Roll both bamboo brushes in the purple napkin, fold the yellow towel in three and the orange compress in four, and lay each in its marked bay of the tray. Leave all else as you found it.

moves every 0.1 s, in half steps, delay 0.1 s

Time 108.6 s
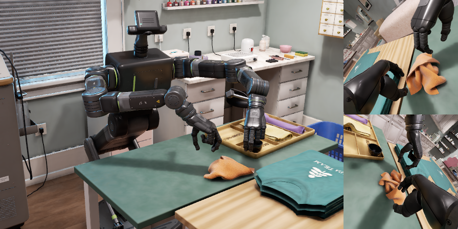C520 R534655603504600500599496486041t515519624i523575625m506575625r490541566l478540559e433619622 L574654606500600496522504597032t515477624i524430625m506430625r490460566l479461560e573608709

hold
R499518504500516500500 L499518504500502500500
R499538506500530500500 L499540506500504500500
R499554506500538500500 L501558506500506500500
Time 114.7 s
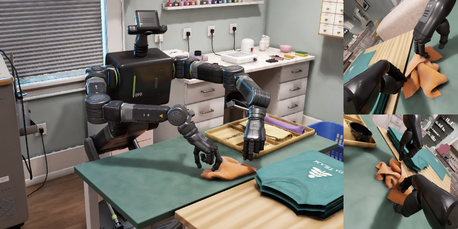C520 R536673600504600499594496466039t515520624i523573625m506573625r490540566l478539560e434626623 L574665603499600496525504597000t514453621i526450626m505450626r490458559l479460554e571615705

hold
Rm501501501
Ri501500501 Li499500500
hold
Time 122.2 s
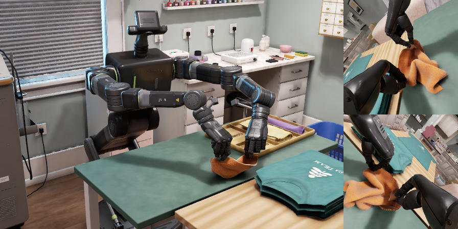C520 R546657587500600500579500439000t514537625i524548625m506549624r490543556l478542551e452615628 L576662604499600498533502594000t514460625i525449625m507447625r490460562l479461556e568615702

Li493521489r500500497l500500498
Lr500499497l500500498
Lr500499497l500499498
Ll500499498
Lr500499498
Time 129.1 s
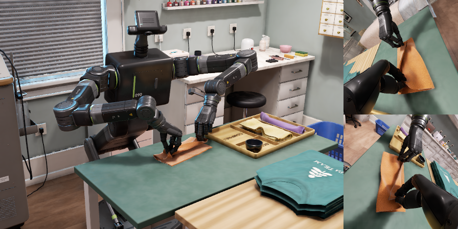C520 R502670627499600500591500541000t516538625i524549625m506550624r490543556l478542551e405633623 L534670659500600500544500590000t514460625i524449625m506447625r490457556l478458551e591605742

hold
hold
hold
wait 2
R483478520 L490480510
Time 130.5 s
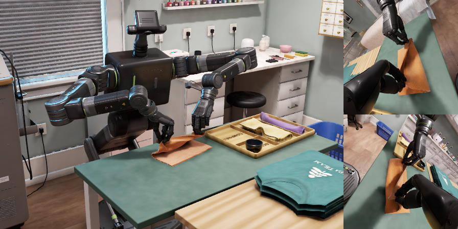C520 R494663635500600500591500541000t516538625i524549625m506550624r490543556l478542551e398629625 L532664661500600500543500590000t514460625i524449625m506447625r490457556l478458551e591603743

R515540485 L519542484
R508526490 L512528489
hold
hold
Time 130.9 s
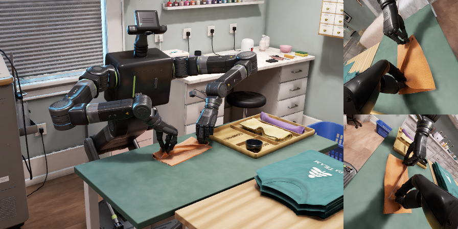C520 R498671632500600500591500541000t516538625i524549625m506550624r490543556l478542551e401633624 L535672657500600500544500590000t514460625i524449625m506447625r490457556l478458551e591608741

R498498502
hold
hold
hold
hold
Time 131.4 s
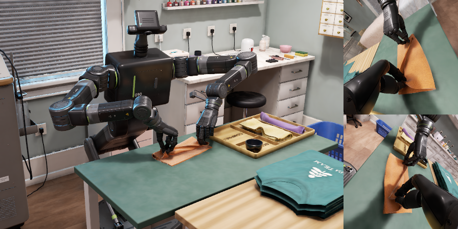C520 R498671632500600500591500541000t516538625i524549625m506550624r490543556l478542551e401633625 L535673657500600500544500590000t514460625i524449625m506447625r490457556l478458551e591608741

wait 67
R499498496 L503498504
R501498494t504538479i494485492m498488492r500500501l500499501 L505498503t506464480i496515492m499515490r500500501l500500501
R502498491t501510495i500508501m500507499r500497503l500500503 L507498505t503492495i499494500m500496498r500501502
R502498491t499481500i500527502m500524501r500497506l501498506 L507498505t502520500i502479501m501477500r500502505l501502504e501494504
R502498489t499474499i500525500m500527501r500499505l500499504 L505498505t503528500i504477500m501478500r500502508l501503507
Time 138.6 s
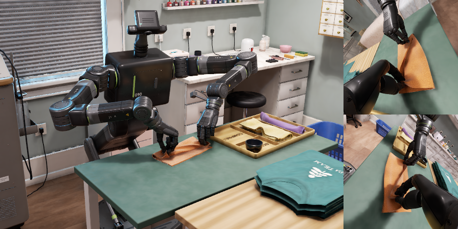C520 R498672631500600500591500541001t516539624i525555626m507555624r490541558l478541553e401633624 L536673657500600500543500590001t513459623i521444626m505443624r490458557l478458552e591608741

R502498489t499473500i499519498m499523501r500500504 L505496503t501529501i502477499m501478501l501502506
R500496492t500488499i498510498m499510500l500500502 L505496503t500513500i501489499m500490500r500501505
R500496492t500497500r500500502 L507494505m500496500r500500502l501500502
R499486482m500499500r500500502 L512488512t500499500
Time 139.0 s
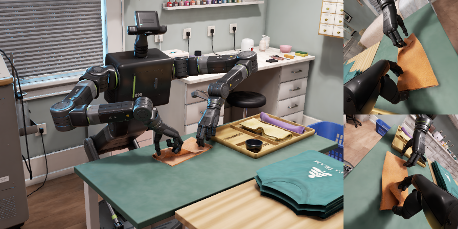C520 R498671629500600500591500541052t515513624i524579625m506581625r490540563l478540557e402633624 L538672658500600500543500590054t515488624i524419625m506419625r490460565l479461559e591607742

R497476472r500500502l501500501 L520476519500502500500t500499500m500501500l500500501
R493466467r500500502e504480497 L514470522498508502500
R492466471500496500500l500499501 L500470520496516503500
R493466485501478496500l500499501 L481478516494526503500
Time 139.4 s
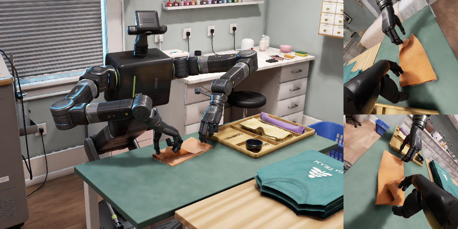C520 R498667623500600500591500541052t515513624i523581625m506580625r490540566l479540559e402632624 L540669661500600499546501589052t515487624i524419625m506420625r490460566l478461560e592607747

R495472505505460493500 L465482511494534503500
R494476520506446491500 L459484508495536505500
R495478527507444493500 L458484506495534505500
R496484521505462495500 L473490505497522505500
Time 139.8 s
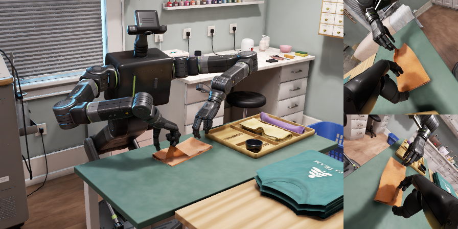C520 R497662624504600503578495563052t515513624i523581625m506580625r490540566l479539560e405631623 L534665662497600496564505577052t515487624i524419625m506420625r490460566l478461560e593608748

R498490513502482498500
L496498503498502500500
hold
hold
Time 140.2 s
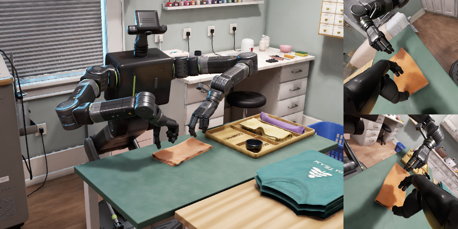C520 R497661626505600505569493572052t515513624i523581625m506580625r490540566l479539560e408632623 L532664663495600495569507572052t515487624i524419625m506420625r490460566l478461560e593609747

hold
hold
hold
L500498500
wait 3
R502542498500496500500 L499528504500496500500
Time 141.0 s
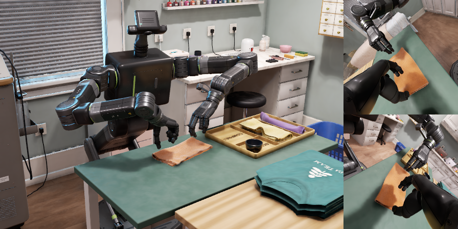C520 R497661626505600505569493572052t515513624i523581625m506580625r490540566l479539560e408632623 L532665662495600495569507572052t515487624i524419625m506420625r490460566l478461560e593609747

R505582493500492500500e509530504 L499556504500492500500e501514496
R505596495 L499572506e501520494
R504566497 L498556502
R500532502 L496532503
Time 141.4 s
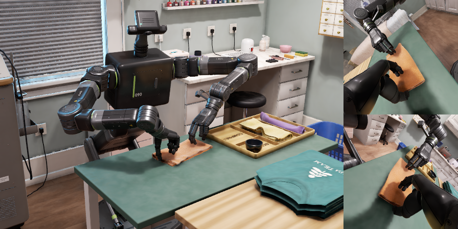C520 R498674625505600506566493574052t515513624i523581625m506580625r490540566l479539560e409636624 L532674663495600495566507574052t515487624i524419625m506420625r490460566l478461560e593611746

R498510502
hold
Ri501500501m500501501
Rt500501500
Rt500505500i501495500m500496500 Lt501495500i500505500m500504500
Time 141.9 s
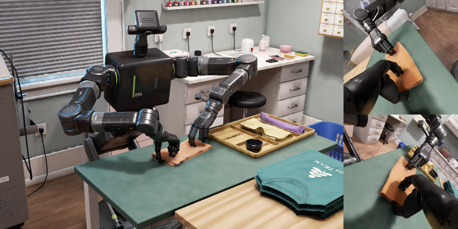C520 R498676625505600505566493574052t515513624i523580625m506580625r490540566l479539560e409637624 L531676663496600494566507574052t514487624i524420625m506420625r490460566l478461560e593613745

R501506504i500495500m500495500 L498506500
R503506506t500505500i500495500 L496506499i500505500m500504500
R503506507t500505500i500495500m500495500 L495506497t501495500i500505500m500504500
R503506507i500495500m500495500 L495506497t500495500i500505500m500504500
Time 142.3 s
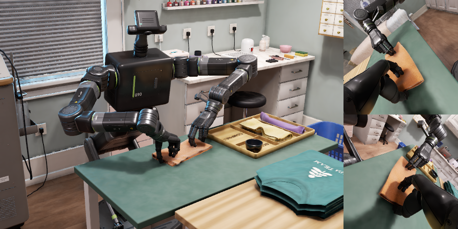C520 R498676625505600506566492574046t515515624i524576626m506576625r490540566l479539560e409638624 L531676662495600494566507574047t515486624i524424625m506424625r490460566l478461560e593613745

R503506507t500504500i500494500 L495506497i500505500m500504501
R503506507t500504500i500494500m500496500 L493506497t500495500i500505500m500504501
R503506506t500505500i500494500m500496501 L493506497t500495500i500505500m500504500
R503506506t500505500i500494500m500496501 L495506497t500495500i500505500m500504500
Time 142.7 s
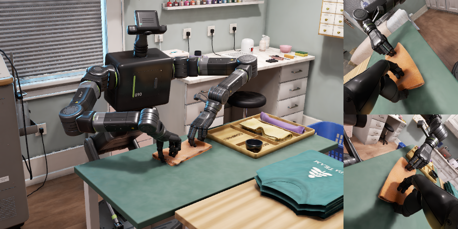C520 R499676627505600506566492574036t515519624i524571626m507570625r490540566l479539560e410638624 L530676661495600494566508574038t515482624i524429625m506429625r490460566l478461560e592613744

R501506506t500505500i500494500m500496501 L495506497t500495500i500505500m500504500
R501506506t500505500i500494500m500495500 L495506497t500495500i500505500m500504501
R501506506t500505500i500494500m500495500 L495506497t500495500i500505500m500503501
R501508506t500505500i500493500m500495500 L495506497t500495500i500504500m500504501
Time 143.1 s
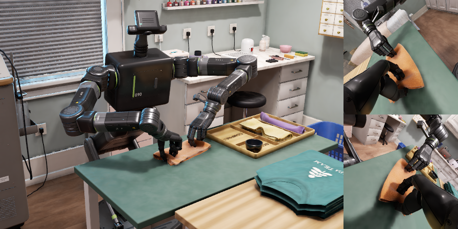C520 R500676628506600506566492574025t515525625i524565626m507565625r490540566l479539560e411638624 L529676660495600494566508574027t515477625i524435625m506435625r490460566l478461560e592613742

R501508506t500505500i500493500m500495501 L495506497t500495500i500505500m500504501
R501508506t500505500i500493499m500495500 L495506497t500494499i500504500m500504500
R501508506t500506500i500499499m500495500 L495506497t500494499i500504500m500504500
R501508506t500507499m500495500 L495506497t500494500i500504500m500504500
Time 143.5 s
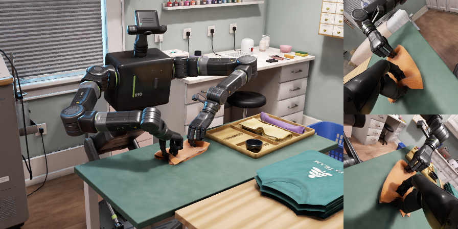C520 R501676629506600506566492574015t515529625i524559626m507559625r490540566l479539560e411638624 L528676659495600494566508574018t515472624i524440625m506440625r490460566l478461560e592613741

R501508506t500503499m499495500 L496506499i500504500m500504500
Rt500512497i499496499m499496498r500500499 Lt501499499i500504500m500504500
Rt502528490i498488496m499490494r500500497l500500498 Lt501499499i500505500m500504500
R498498502498500502500t504541480i497482492m499483490l501500497 L500498502504500499500i500505500m500505500
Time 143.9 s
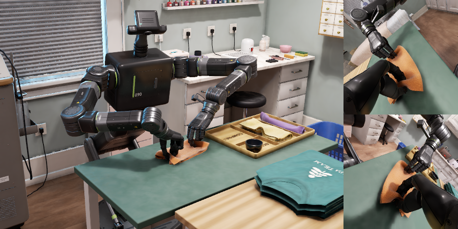C520 R502676629505600505566492574009t516533624i523557625m506556625r490540566l479539559e412638624 L527676658495600494566508574015t514474625i524444625m506443625r490460566l478461560e591613740

R498480500497500505500t505541477i496480491m499482489r500500497 L500480502506500497500i500506500m500505500
R498462500495500505500r500500497l501501497 L501462504507500495500t501489498i499505498m500504498
R498448502495500505500t506540477m500481489r500500497 L499448504505500493500t503472491i496513494m499511494r500500498l501499498
R496444503495500505500t506541477i492484493m500480489r500500497l500500498 L497444505505500495500t505459481i494519490m498518489r500500497e493464495
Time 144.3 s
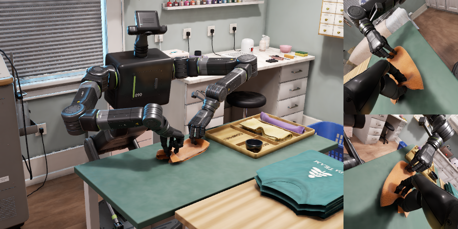C520 R502672629503600504567495574003t515536624i528552623m505556624r490540562l479540556e412637623 L528672658497600497566504575007t515470624i524450626m506447625r490459566l478461560e591611739

R496444503495500505500m499479489r500500497l500500498 L499446504505500495500t506457477i494520488m498519488l501500497e493466495
R498456500495500505500i493482492l500500498 L500456502t506458478m498518489r500500497l501500497e493472495
R500476500t507541477i497479490r500501498l500501498 L500476502504500497500i494521489m498519489r500500497
Rt507542476m498479488l500501498 Li493522489r500500497l500500498
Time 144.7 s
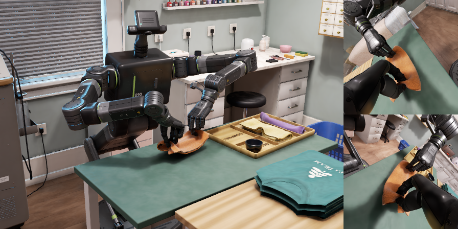C520 R501663629500600500567500575003t515536624i524554625m507555625r490540558l479540553e414631622 L528663659500600499566501575002t514465623i524449625m506448624r490460562l479460556e590605739

R498498500m497478488r500501498 Lt506459478i493523489m498520488r500500497l500500498
Rr499501499l500501499 Li492524488m498521487l500500498
Rr499501499 Lt507458477r500499497l500499498
Rr499502499 Lm498522487l500499498
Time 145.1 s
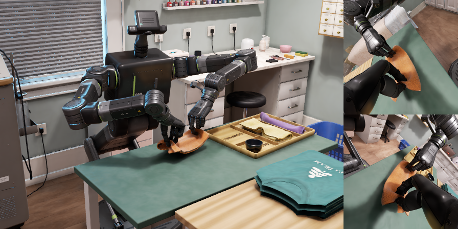C520 R502662629500600500567500575003t515536624i524554625m507555625r490541557l478541551e414631622 L528662659500600500566500575001t514465624i524450626m506449625r490460559l479460553e590604738

Lt507457476
Ri494480490 Lr500499499l500499499
Li491523488
R520498517500502500500 L523498514500502500500r500499499l500499499
R550496539500506500500e538494499 L559498533500506500500m498522486r500499499
R579494562498508500500e563492498 L592496551500510500500t507456476
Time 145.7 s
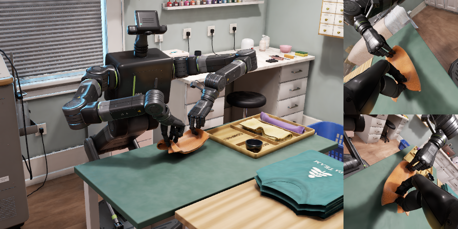C520 R502662630500600501567500574003t515536624i525553625m507555625r489543556l478542551e415631622 L528662659500600500567500574000t514466624i524451625m506449625r490458556l478458551e590604739

R589490570498510500500e571490500 L602496562500512500500
R589492572498512500500e578492503 L602498562500512500500
R587490569500512500500e579490507 L599496558500512500500
R586492567500512498500e582490513 L597498557502512500500
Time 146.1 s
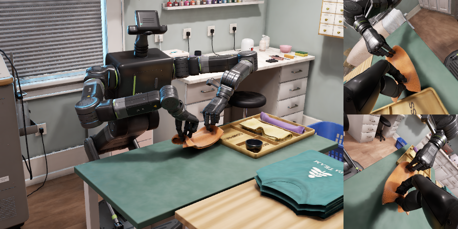C520 R518661642499600500571500570003t515536624i525553625m507555625r489543556l478542551e428629622 L546662669500600499572501570000t514465624i525451625m506449625r490457556l478458551e594609756

R589490568500512498500e585488516 L599496556502512500500
R582490564500510498500 L587504550502510498500
R570488558500508500500 L569516542502508498500
R558486546 L544526528
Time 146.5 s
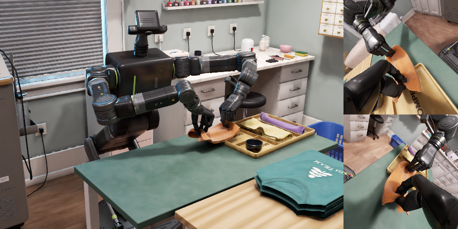C520 R534660655499600500576500565003t515536624i525553625m507555625r489543556l478542551e443627625 L564662680499600500576501565000t515465624i525451625m506449625r490457556l478458551e594613770

R546484538 L526534517
R539484533t507543475 L514540511
R535482532 L510544508
R527486525 L505534507
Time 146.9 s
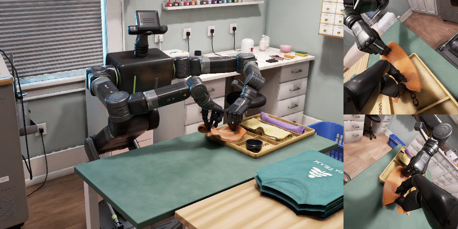C520 R544658662499600500578500563002t514536624i525552625m507555625r489543556l478542551e453625629 L571668684500600500578500563000t515465624i524451625m506450625r490457556l478458551e594616774

L501518504
hold
R496498501
hold
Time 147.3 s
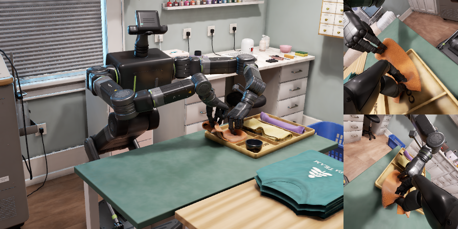C520 R548656665500600500578500563002t514536624i525552625m507555625r489543556l478542551e457624631 L573673685500600500578500563000t514466624i524452625m506450625r490457556l478458551e594617774

hold
Lt506460479i493518490m498518488r500500501l500500501
L498500502t503480492i498502498m500502496r500500503l500500503
L500500502t501506500i501482502m500483500r500502508l500501505
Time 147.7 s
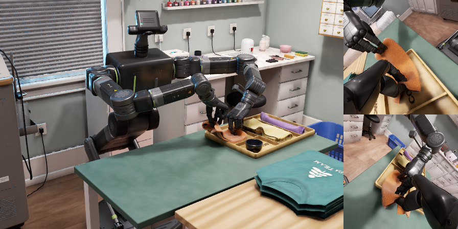C520 R548656665500600500578500563002t514536624i525552625m507555625r489543556l478542551e457624631 L572673685500600500578500563000t515465624i524451625m506449625r490458557l478458551e594617774

L501498504t500516501i501478500m500477500r500501506l501502504
Lt500519501i500480499m500479500r500501503l500501503
L501498504t500513500i497483497m500484499r500500502
L500498502t500504500i497488498l500500502
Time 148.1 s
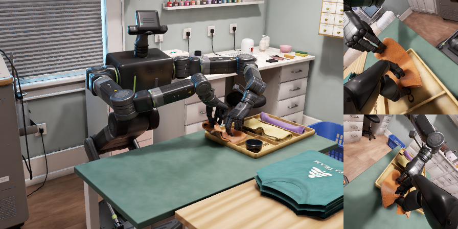C520 R548656666500600500578500563002t514536624i525552625m507555625r489543556l478542551e457624631 L573673686500600500578500563039t515480625i525428625m506426625r490459563l478460556e594617775

R500496502 L503492504t500499500i499497500r500500502
R512490512 L505466507i501503501m500499501r500501502l501501503e499488504
R525486522 L513438514t500499500i501505501m500504501l501500501e497482517
R535486532 L530426531i501504501m500506501l501501501e494480532
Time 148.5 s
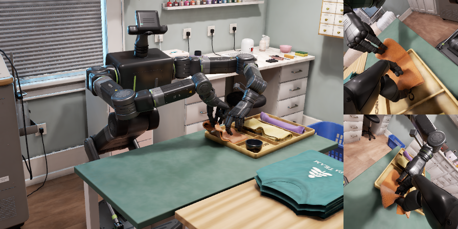C520 R549656666500600500578500563002t514536624i525552625m507555625r489543556l478542551e458624631 L574670686500600500578500563045t515481624i523423625m506420625r490460566l478460559e594617775

R539492535 L548432550
R546502538 L566444567i500501500
R551512541e549486533 L576454577
R551522543e547474534 L582458584
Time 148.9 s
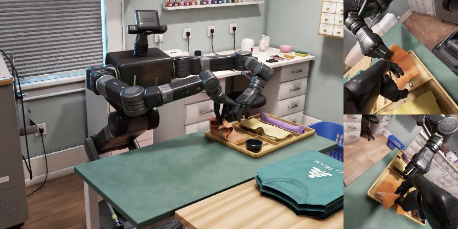C520 R558655673499600500578500563002t514536624i525552625m507555625r489543556l478542551e466622636 L584658696500600500578500563041t515481624i524426625m506425625r490460566l479461559e592614783

R549528541e545468534 L582458586
R539532535e539488533 L580458584
R534532528 L575462579
R527534523 L549474554
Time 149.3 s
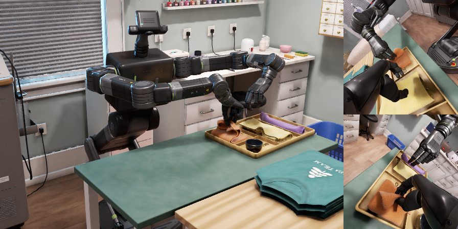C520 R567661681499600500578500563002t514536624i525552625m507555625r489543556l478542551e474618643 L600651712500600499578500563040t515481624i524426625m506425625r490460566l479461559e589615793

R525538522 L521486524
R523538522
R522534520
R513522514 L498498498500500500500
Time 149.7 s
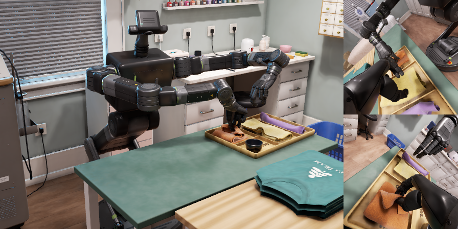C520 R572668685499600501578500563002t514536624i525552624m507555625r489543556l478542551e479622647 L604649717500600500578500563040t515481624i524426625m506425625r490460566l479461559e589615795

hold
R498500500m497477487
hold
R498500500
hold
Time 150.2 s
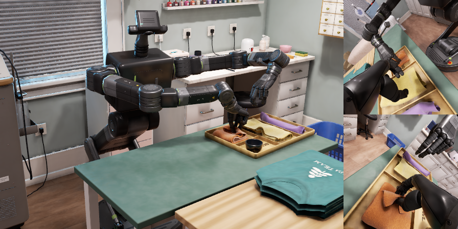C520 R573670686500600500578500563002t514536624i525552624m507555626r489543556l478542551e481623650 L604649717500600500578500563040t515481624i524426625m506425625r490460566l479461559e589615795

hold
L496496499
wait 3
Rt507543477i494482491
R500498502t505530487i496492496m498487492r500499502l500499501
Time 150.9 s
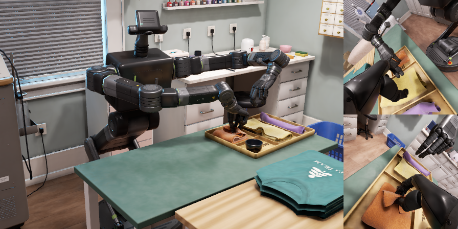C520 R573670686500600500578500563003t514536624i525552624m507555626r489543556l478542551e481623650 L604649717500600500578500563040t515481624i524426625m506425625r490460566l479461559e589615794

Rt502502498i499510500m499507498r500499504l500499503
R501500504t502481500i500518500m500521499r501497507l501497506
R501500504t502477500i500523500m501522499r500498507l501498507
Rt501476500i500519500m501516500r500499505
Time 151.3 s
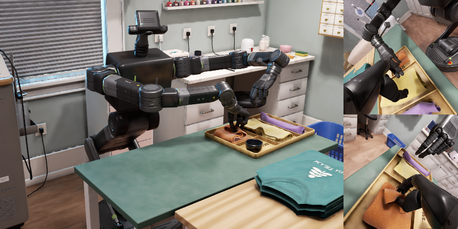C520 R574670686500600500578500563015t514533623i523563625m506565625r490541560l478540554e481623650 L604649717500600500578500563040t515481624i524426625m506425625r490460566l479461559e589615794

R500496502t501484499i500509500m501505500
Rt501490499i500501500r500500502
R501496504t500501501r500500501
R501494506t500515500i500495500m499496499r500500499
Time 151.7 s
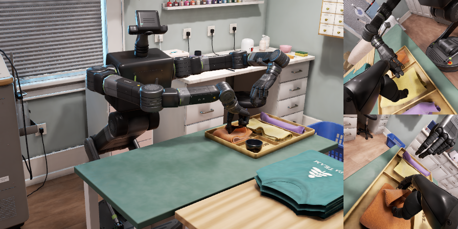C520 R575671687500600500578500563056t516508623i523580625m507579625r490540566l479539559e482624651 L604649717500600500578500563040t515481624i524426625m506425625r490460566l479461559e589615794

R508476511t501532496i499488499m499488498r500500497l501501498
R509454515t503543487i498480496m499481494
R488432512t503531489i499483496m500483495r500500497l501500497e497456496
R456422504t498476505i501512502m501512503r500500502l500500502
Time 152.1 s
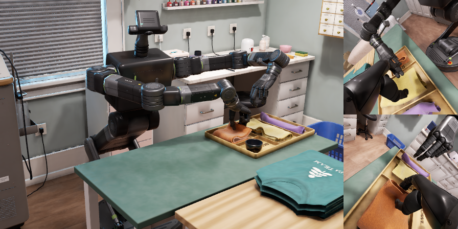C520 R576667688500600500578500563012t517539619i522566624m506567622r490540564l479540558e484622653 L604649717500600500578500563040t515481624i524426625m506425625r490460566l479461559e589615794

R424424488t498464508i502518503m501518505r500500502l500500502
R408432477t498464506i501517502m500517504r500500502l500500502e430452436
R399448463t500489501i500504500m500504501r500500501l500500501e420460434
R397460455t500502500i500499500e412470438
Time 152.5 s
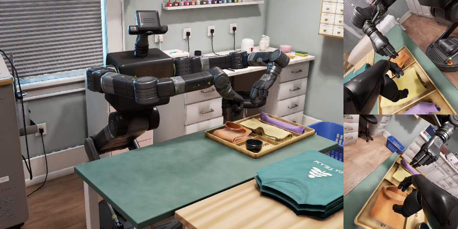C520 R565654687500600500578500563052t515513625i524580626m507580626r490540565l479539559e475613643 L604649717500600500578500563040t515481624i524426625m506425625r490460566l479461559e589615794

R396470447
R395474443i500499500m500499500
R395478441i500499500
R402480446e404498460
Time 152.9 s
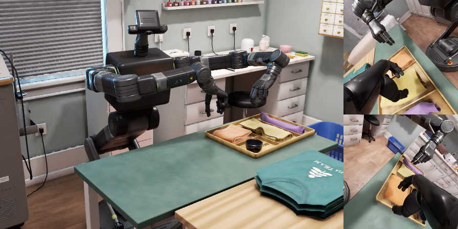C520 R546647677500600500578500563050t515514625i524579626m507579626r490540566l479539560e457609631 L604649717500600500578500563040t515481624i524426625m506425625r490460566l479461559e589615794

R434488464e436498476
R468494484
hold
hold
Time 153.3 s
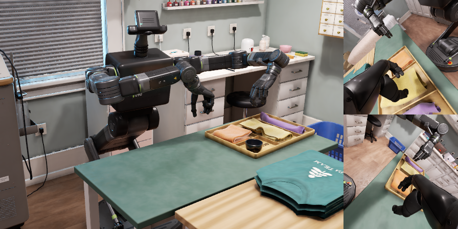C520 R533645670500600500578500563049t515514625i524578626m507579626r490540566l479539560e444608626 L604648717500600500578500563040t515481624i524426625m506425625r490460566l479461559e589615794

hold
hold
hold
R496498499
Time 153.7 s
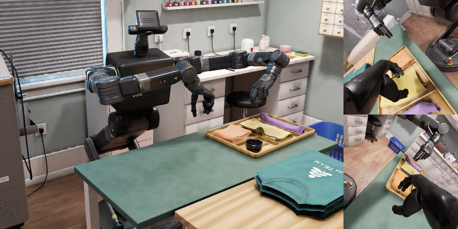C520 R533645670500600500578500563049t515514625i524578626m507579626r490540566l479539560e444608626 L604649717500600500578500563040t515481624i524426625m506425625r490460566l479461559e589615794

hold
hold
hold
hold
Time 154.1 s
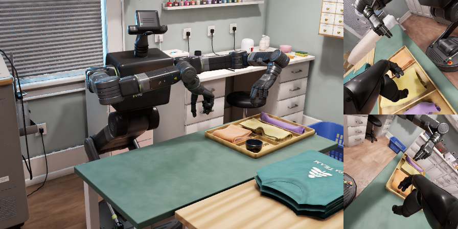C520 R533645669500600500578500563049t515514625i524578626m507579626r490540566l479539560e444609626 L604649717500600500578500563040t515481624i524426625m506425625r490460566l479461559e589615794

hold
hold
hold
